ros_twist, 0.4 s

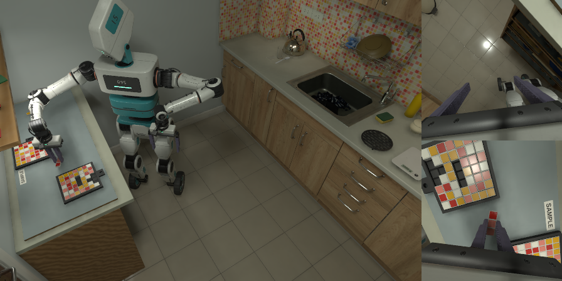R 492 -301 74, -1 0 -100, 30 -95 0, 23. L 340 270 106, 0 0 -100, 0 -100 0, 128. Base. Camera 1350 669 1256, -69 -10 -72, -15 99 1

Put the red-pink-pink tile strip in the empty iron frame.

right_twist: {linear: {x: 0.143, y: 0.240, z: -0.002}, angular: {x: 0.01, y: 0.00, z: 0.69}}
right_gripper: {position: 0.014}
left_twist: {linear: {x: 0.000, y: 0.000, z: 0.000}, angular: {x: 0.00, y: 0.00, z: 0.00}}
left_gripper: {position: 0.128}
cmd_vel: {linear: {x: 0.000, y: 0.000}, angular: {z: 0.000}}
